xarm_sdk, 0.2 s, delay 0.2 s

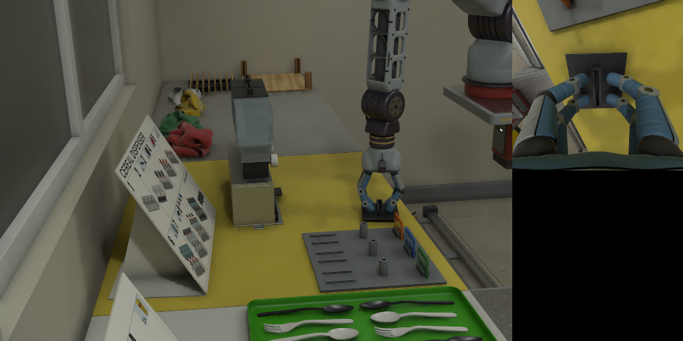R 589 231 29, 1 0 -100, 98 -20 1, 26, tips 19 -21 147, 18 21 147, -18 21 147, -18 -21 146. Base. Camera 976 1718 649, -5 -94 -33, -100 7 -4
arm.set_servo_cartesian([589.3, 231.5, 28.9, 179.6, -0.2, 78.7])
arm.set_gripper_position(175)
arm.move_thumb(18.5, -20.9, 146.7)
arm.move_index(18.4, 21.0, 146.5)
arm.move_middle(-18.4, 21.1, 146.7)
arm.move_ring(-18.4, -20.5, 146.3)
base.move(0.0, 0.0, 0.0)

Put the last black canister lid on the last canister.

arm.set_servo_cartesian([589.3, 231.5, 29.1, 179.6, -0.2, 78.7])
arm.set_gripper_position(102)
arm.move_thumb(18.5, -14.8, 146.7)
arm.move_index(18.4, 16.0, 146.5)
arm.move_middle(-18.4, 16.0, 146.7)
arm.move_ring(-18.4, -16.5, 146.3)
base.move(0.0, 0.1, 0.0)
